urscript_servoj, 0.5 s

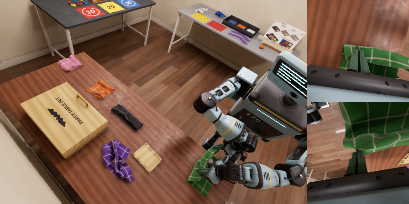R joints 118 20 -100 115 89 -105 6, 390 -120 114, 0 -42 -91, 100 -1 0, 2. L joints 103 -5 -73 51 82 -75 -38, 594 -123 114, 1 -42 -91, -100 0 0, 2. Torso joints 403. Base. Camera 1092 -286 1005, -57 -29 -76, -63 75 19
servoj([2.0542, 0.3474, -1.7440, 2.0022, 1.5523, -1.8391, 0.0983]) # right
rq_move(250) # right
servoj([1.8036, -0.0935, -1.2656, 0.8862, 1.4384, -1.3168, -0.6643]) # left
rq_move(250) # left
set_torso([0.403])
set_base([0.000, 0.000, 0.0000])

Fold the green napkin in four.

servoj([2.1245, 0.1651, -1.8855, 1.8657, 1.6327, -1.8000, 0.1222]) # right
rq_move(253) # right
servoj([1.7202, 0.0438, -1.2231, 1.0347, 1.4625, -1.2450, -0.6944]) # left
rq_move(245) # left
set_base([0.000, 0.000, -0.0001])
